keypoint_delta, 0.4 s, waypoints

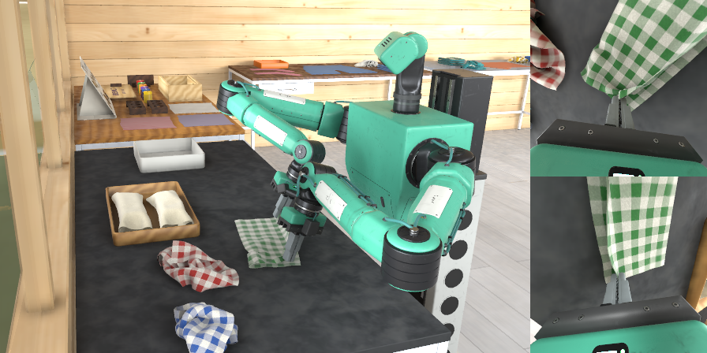R 54 625 1457, -39 92 4, -90 -36 -25, 2. L 74 625 1193, -30 95 -10, 78 31 54, 2. Base. Camera 649, 1 33 94, 100 -2 0

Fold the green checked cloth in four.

R501500500511505503489496497 L500500499515505511486494491 B500500500
